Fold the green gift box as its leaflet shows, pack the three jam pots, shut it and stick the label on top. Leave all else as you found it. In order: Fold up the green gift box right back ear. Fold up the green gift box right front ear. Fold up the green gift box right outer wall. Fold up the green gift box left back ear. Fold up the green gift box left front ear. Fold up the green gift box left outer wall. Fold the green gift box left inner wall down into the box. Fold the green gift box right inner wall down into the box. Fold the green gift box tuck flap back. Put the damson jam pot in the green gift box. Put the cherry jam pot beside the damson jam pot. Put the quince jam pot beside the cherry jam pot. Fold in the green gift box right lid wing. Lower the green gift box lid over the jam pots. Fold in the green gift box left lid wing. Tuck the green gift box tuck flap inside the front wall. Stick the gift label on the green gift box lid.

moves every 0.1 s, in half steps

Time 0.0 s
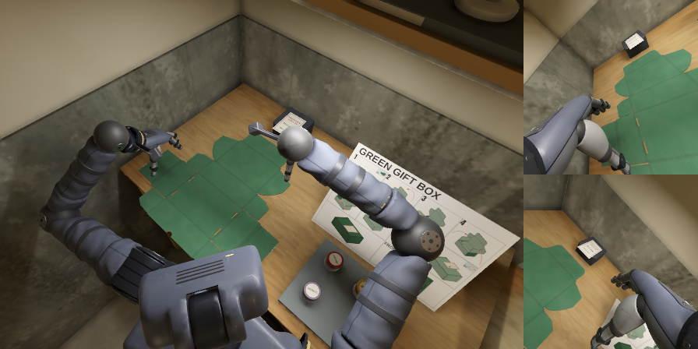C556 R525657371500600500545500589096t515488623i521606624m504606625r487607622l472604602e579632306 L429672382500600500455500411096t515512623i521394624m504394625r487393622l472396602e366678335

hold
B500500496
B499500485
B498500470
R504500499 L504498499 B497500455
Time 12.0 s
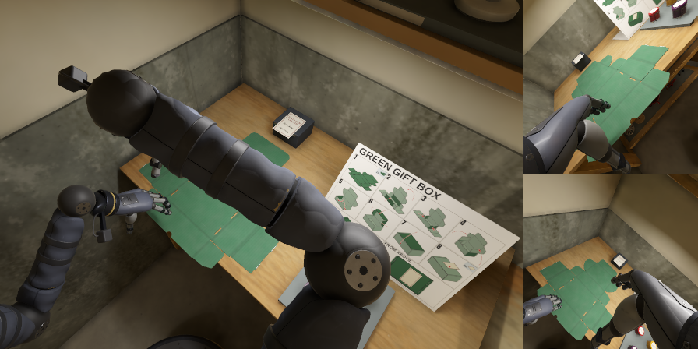C556 R458605336481598496542512590096t515488623i521606624m504606625r487607622l472604602e524579276 L421691340500600499418500443096t515512623i521394624m504394625r487393622l472396602e366686273

R448520495486512544500e503528510
R441520493482514551500e502534512
R437514492478518557500e503540511
R432508489472522561500e500542513
R429500488465526565500e501542510 L499500498
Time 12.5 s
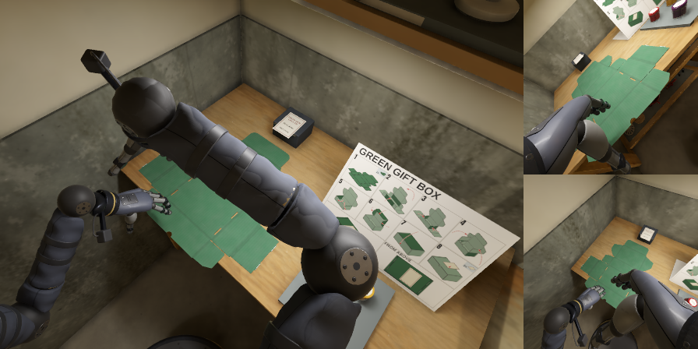C556 R439608334435575487540548578096t515488623i521606624m504606625r487607622l472604602e524589280 L421691340500600499418500443096t515512623i521394624m504394625r487393622l472396602e366686273

R431490487458528569500e501548510
R434482491451532571500e504554507
R440472495441534574500e498556509
R450462501431536575500e498564507
R463454509423536578500e497568505
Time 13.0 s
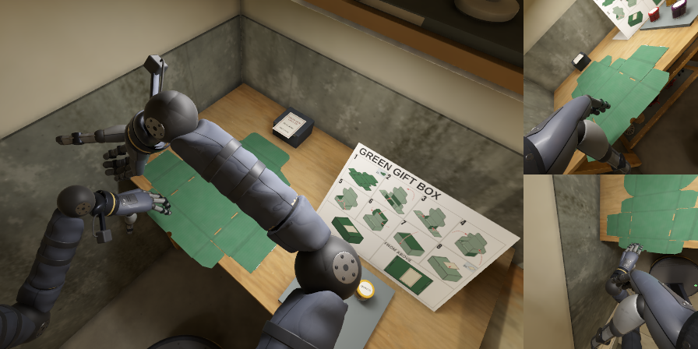C556 R420600333401509492506595530096t515488623i521606624m504606625r487607622l472604602e524603282 L421691340500600499418500443096t515512623i521394624m504394625r487393622l472396602e366687273

R476452518413534579500e500566500
R492452528404532577500
R508454539396528578500
R523462549388524578500
R537470560385518581500
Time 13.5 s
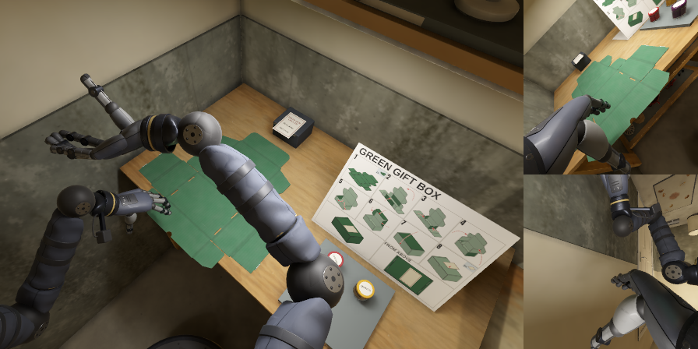C556 R420585344422455544437563454096t515488623i521606624m504606625r487607622l472604602e523622281 L420691340500600499418500443096t515512623i521394624m504394625r487393622l472396602e366686272

R545478566383512584500
R548484567384510585500e492554488
R545492566390508584500e493542490
R544508564395504582500
R545528559397502581500
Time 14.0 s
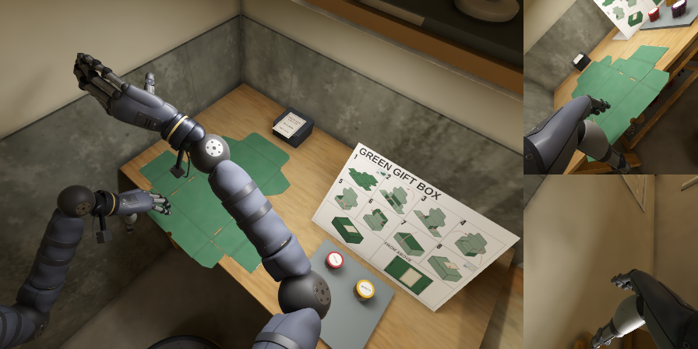C556 R434583364457484589430444456096t515488623i521606624m504606625r487607622l472604602e520636278 L421691340500600499418500443096t515512623i521394624m504394625r487393622l472396602e366687272

R547546557399502579500
R555562558406510575500
R575576561419522564500e489540485
R596590561430534553500e494540481
R610600552436540544500e498536480
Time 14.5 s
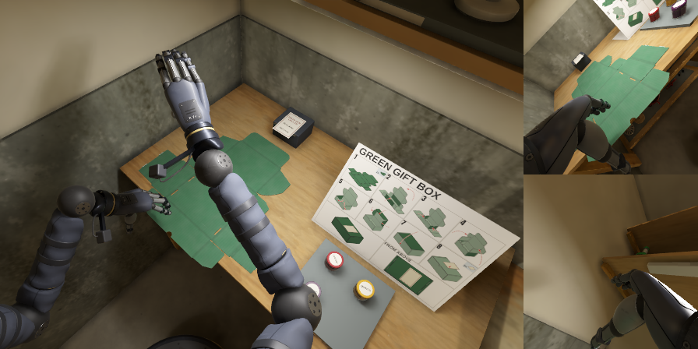C556 R453604380465534587487406531096t515488623i521606624m504606625r487607622l472604602e518646274 L420691340500600499418500443096t515512623i521394624m504394625r487393622l472396602e366687272

R609608536439540539500
R603614521442538536500
R594616505443538534500
R583616491445536531500e496526480
R576612481448534528500e501522481
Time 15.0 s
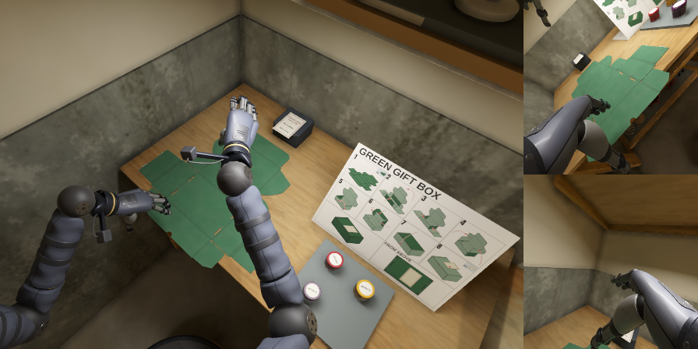C556 R480636384474568569535440572096t515488623i521606624m504606625r487607622l472604602e517655268 L420691340500600499418500443096t515512623i521394624m504394625r487393622l472396602e366686272

R571608472451534525500e499522482
R564604464454532522500
R556596458456530522500
R549588454460528519500 L500500500
R540578452463524515500
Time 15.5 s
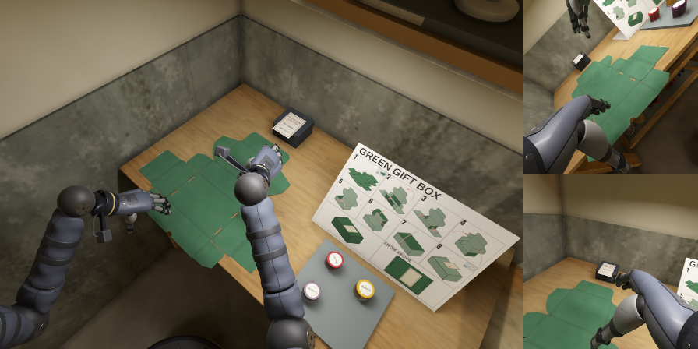C556 R497665373473586544566484573096t515488623i521606624m504606625r487607622l472604602e517661263 L421691340500600499418500443096t515512623i521394624m504394625r487393622l472396602e366686272

R532566455467522514500
R525556457472518513500
R520546463476516509500
R515538468480512508500
R511528474483510507500
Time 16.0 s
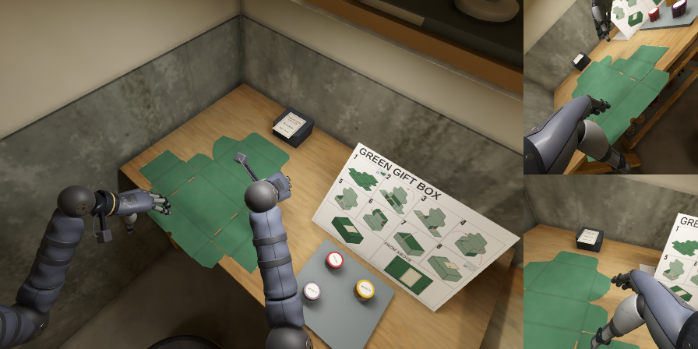C556 R504680361468591526578510561096t515488623i521606624m504606625r487607622l472604602e516665259 L421691340500600499418500443096t515512623i521394624m504394625r487393622l472396602e366686272

R508520479489508503500
R505512488492504502500
R503506495
hold
hold
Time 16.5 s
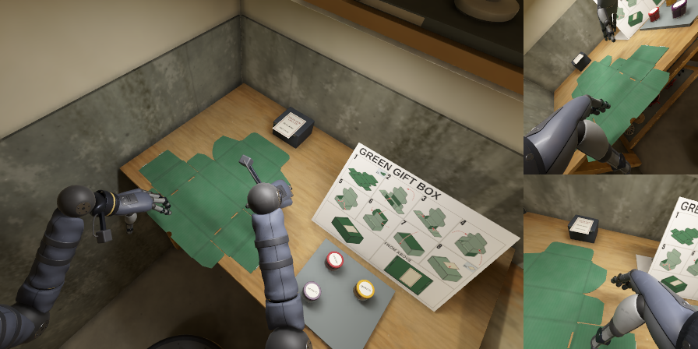C556 R505683357467592521580516558096t515488623i521606624m504606625r487607622l472604602e516666259 L421691340500600499418500443096t515512623i521394624m504394625r487393622l472396602e366686272

R508506506501502502500t500501501i500499501m500498500r500498500l500499501e513494500 L500506492502502499500t500499500i500501500m500502500r500502500l500501501
R519512513501504504500t500509501i500491501m500491500r500491500l500493504e525488499 L499514484t500495501i500502501m500501500r500504500l500503501
R527514515504506507500t500512501i500487501m500488500r500488500l500492504e519488501 L500520479t500498501i500502501m500503500r500503500l500502501
R531516518504506507500t500515501i500487500m500488500r500488500l500492504 L501522477t500491502i500506502r500504500l500502501
R531520520502506508500t500513500i500488500m500488500r500488500l501492503 L501524477t500487502i500509502m500503500
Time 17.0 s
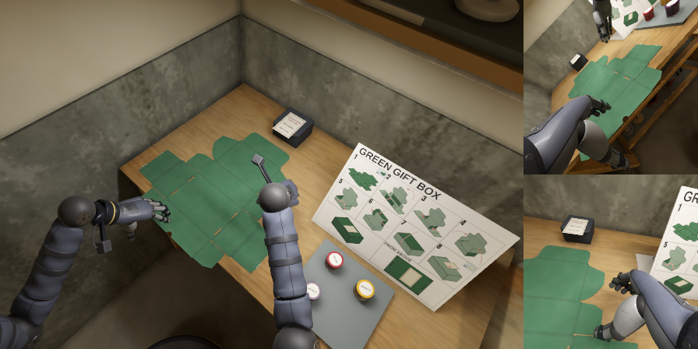C556 R511687361463590524582518555074t515503625i521590625m504593625r488593622l472595607e520663259 L421695335500600500417500444091t515505625i521400626m504397625r488398622l472399604e364687266

R532520522503508510500t500512500i500488500m500488500r500488500l501492503 L499526477t500498500i500503500m500505500r500503500
R534522521503508510500t500513500i500488500m500488500r500488500l500490502 L499526484t500503499r500502500
R533522519505508509500t500512500i500488500m500488500r500488500l500486501 L499528490i500495498
R531522518505506509500t500510500i500488500m500488500r500488500 L501532496i500495498
R526522517505506509500t500502500i500495500m500495500r500495500l500498499 L500534500i500495498
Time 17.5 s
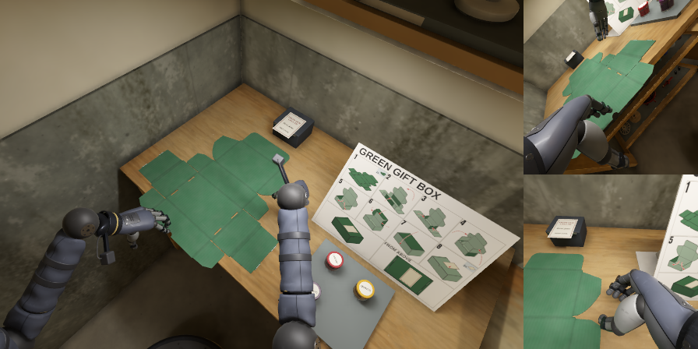C556 R519693367457585530583525550037t515520624i521571625m504573625r488573622l473577610e520662260 L421704332500600500417500444086t515505624i521405627m504401625r488401622l472399604e362688259

R521522514505506509500t500502500i500495500m500495500r500495500l500497500 L500536500t500499500i500493498l500501501
R516522510505504509500t500503500i500495500m500495500r500495500l500496500 L500534500t500494501i500494498m500502500
R509524508504504507500t500504500i500495500m500495500r500495500 L500528500t500501500m500501500l500498499
R504524505506502506500t500505500i500495500m500495500r500495500l500496500 L500524500i500498499m500499500l500501501
R498524507507502508500t500505500i500495500m500495500r500495500l500496500 L498522499m500499500
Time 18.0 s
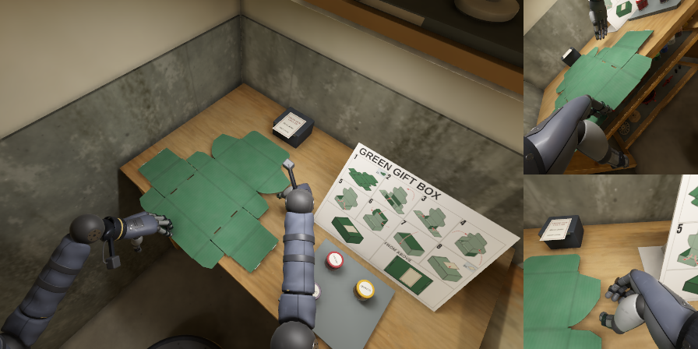C556 R522699370451580536583529549026t515525625i521564626m504566625r488566622l473573609e519663260 L421711332501600501417501444086t515505625i520405627m504402625r488401622l472400605e362687256

R495524510509500510500t500505500i500495500m500495500r500495500l500496500 L498522499t500501500e506504492
R486518515514498512500t500505500i500494500m500495500r500495500l500495500 L500516500i501496498
R478510517524496516500t500505500i500494500m500495500r500495500l500495500 L500510500i501495498
R459506525542492523500t500505500i500494500m500495500r500495500l500495500 Lt500498500i500492498m500501501
R445504531558488526500t500505500i500494500m500495500r500494500l500495500 Lt500492501i500495499m500503501
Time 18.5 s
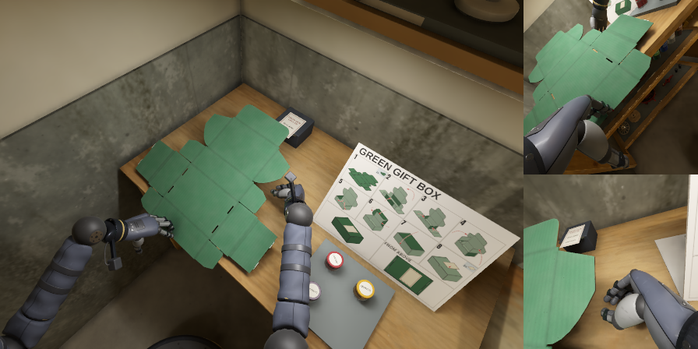C556 R514702376437559551575527560010t515532625i521555626m504558626r488558622l473565609e515668257 L421713332501600501417501444087t515504625i521401626m504401625r488401622l472401605e362688254

R441500534557488522500t500505500i500494500m500494500r500494500l500494500 Lt500486502i500501500m500504501
R446496535547490517500t500505500m500494500r500494500l500494500 Lt500487501m500504501
R452494533536492510500t500505500m500495500l500494500 Lt500507499i500500499m500498501
R461494531529496506500t500505500l500494500
R471496521518496505500t500506500l500494500 Lm500496500
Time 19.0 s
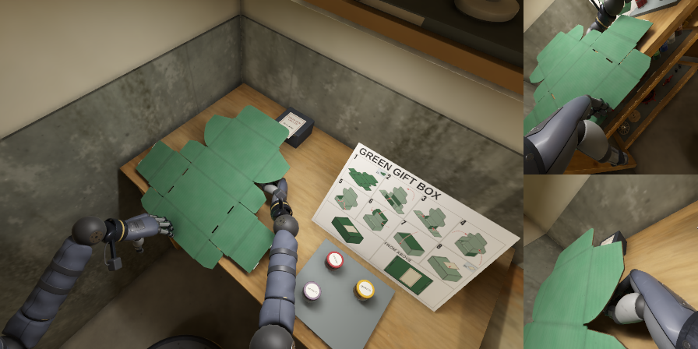C556 R501700385428530562567511573000t515539625i521551626m504551626r488551622l472556610e508669259 L421713332501600501417501444085t515502625i521402626m504403626r488401622l472401605e362688254

R486498508509498503500t500508497i500496498m500497498
Rt501512495i499493497m500497498 Lm500496500
R500500500500500500500t501507497i499495498m500498499
Rt500503499i500497499m500499500
Ri500497499m500499500
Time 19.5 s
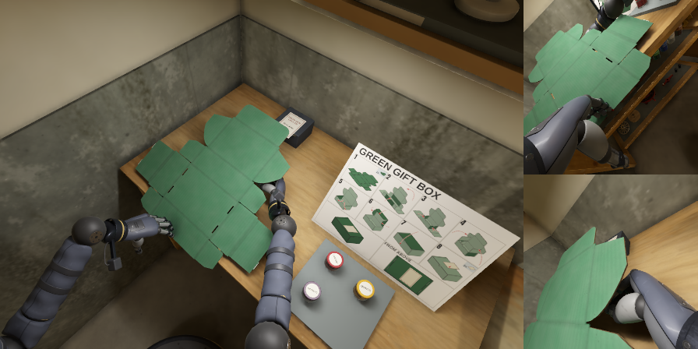C556 R500700385427528562567510574000t515542624i521551626m504549625r488551622l472552610e506669260 L420713332501600501417501444087t515504625i521402626m504403625r488401622l472401605e362688254

Rm500499500 L500484500m500496500
R500500500m500500499 L500452500
R499500498500498500500m500500499 L508444506506508500500
R497498497 L522466510517520501500m500501500
R496498495 L536488516527532500500m500502500
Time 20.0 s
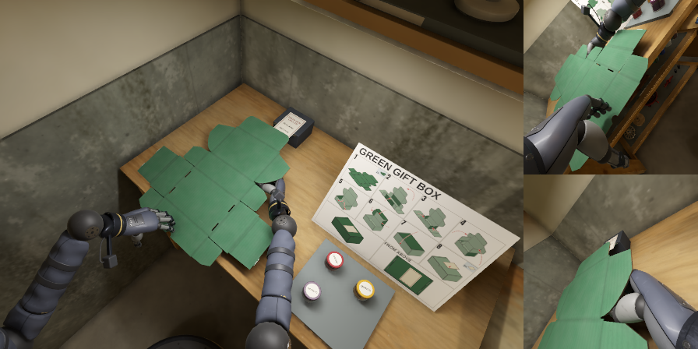C556 R499699385426528562566510574000t515542624i521551626m504550624r488551622l472552610e506669260 L424704334501600509412505453089t515504625i521402626m504400625r488401622l472401605e361688259

R496498495502498499500 L547496525539546499500
R497500497 L557500531549558498500e478490530
R497500497500498500500 L565502535558566497500m500501500e474486539
R497498497 L565502537562570498500e470482553
R497498497500498500500 L564502537560568498500e473478563
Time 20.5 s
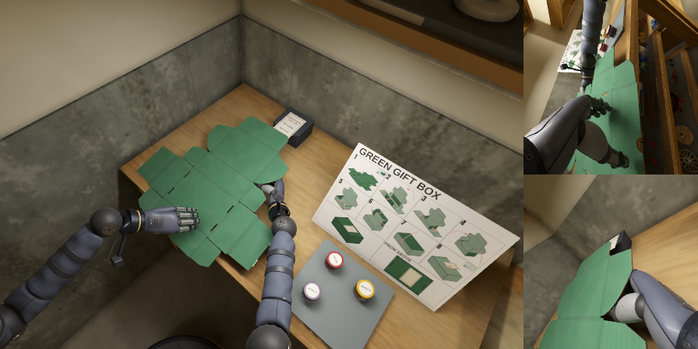C556 R498699384426528561565509575000t515542624i521551626m504550624r488551622l472552610e506670259 L441704344520583551402514515088t515504625i521402625m504401625r488401622l472401605e355684269

R496498495502496499500 L557502535553562496500e484476563
R496498495 L547504532545552497500e493480559
R497498497 L537504524533538498500
R499498496500498500500 L521502514520522498500
R499498496 L511510507510510497500
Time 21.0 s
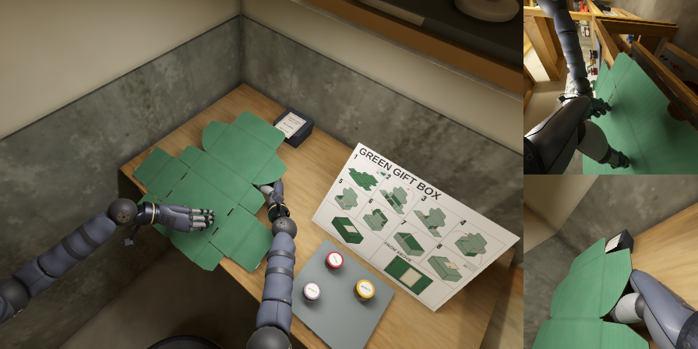C556 R498699383424527559563509577000t515542624i521551626m504550624r488551622l472552610e507671258 L452704351543564564415505552088t515504625i521401625m504401625r488401622l472401605e354680283

R499498496499498498500 L504526501502504499500
R497498497m500499500 L502538499
R498498499502498499500t501503499 L499544498i502500500
L499542498t502500500
Li505499500
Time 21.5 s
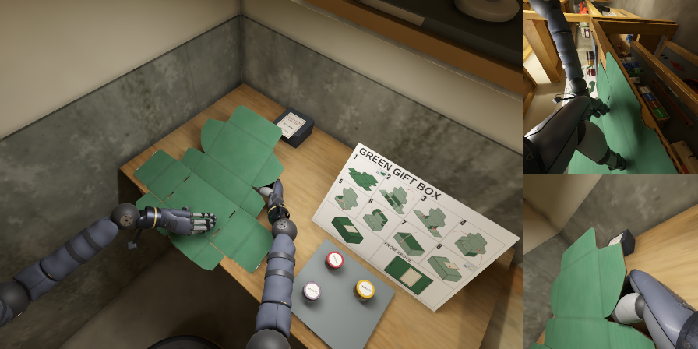C556 R497699381423527558562507578000t513541624i521551626m504550625r488551622l472552610e506671258 L452709351545562565415506553088t509505624i515402625m503402625r488401622l472401605e354680282

Lt507500500i507499500
R502500506 Lt509500501i508499501
Lt511500501i509500501
Lt512500501i510500501
R501500502498498499500 Lt513500501i510499500
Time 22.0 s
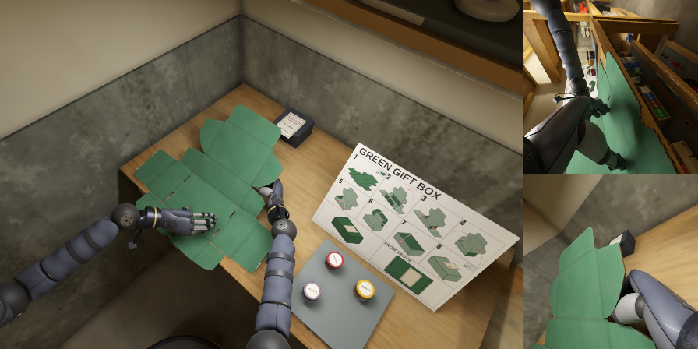C556 R497698381424527559562507578000t513541624i521551626m504550625r488551622l472552610e506671257 L452709351545562565415506553088t510505624i517402625m504402625r488401622l472401605e354681282

R490502488494484494500 Lt513500500i510499500
R478502475493468490500 Lt514500500i510499500
R472496469489466493500e535490491 Lt514500500
R469490466488472495500e538494486 Lt514499501i509500500
R464484465487474485500 Lt514499501i509500500
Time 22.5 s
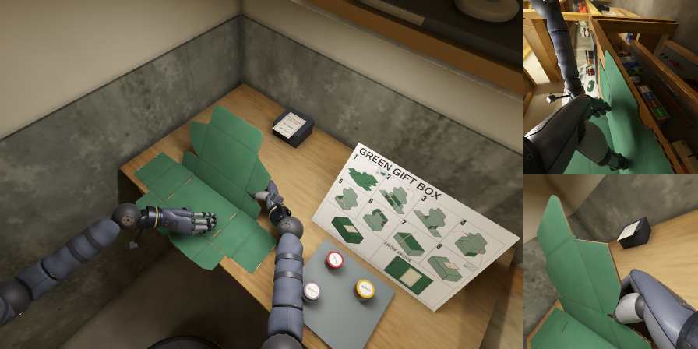C556 R490697373414536536542509590000t514542624i521551626m504550625r488551622l472552610e513670255 L453709352544562565415506553089t513505624i521402625m504402625r488401622l472401605e355681282

R462480464487474472500
R460480466485474458500 Li508499500
R458482471479476446500 Lt513498500
R459486475471484438500 Lt513498500
R466494477468494435500
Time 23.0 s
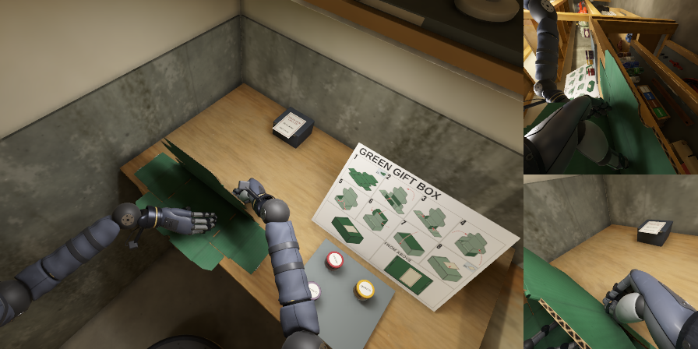C556 R480694363436576509528513595000t514543624i521552626m504550625r488551622l472552610e524663256 L453709352544562565415506553089t514505624i522401625m504402625r488401622l472401605e355680282

R470504476480508433500t503512496i499491497m501497499
R470514476492516431500t504522490i498485494m501494497 Lt514499500
R468526476496514432500t504522489i498485493
R469530482495510437500t502513494i500489495m500496498
R481524491494506460500t502504498i503493498m500498499 Lt514499501i506500501
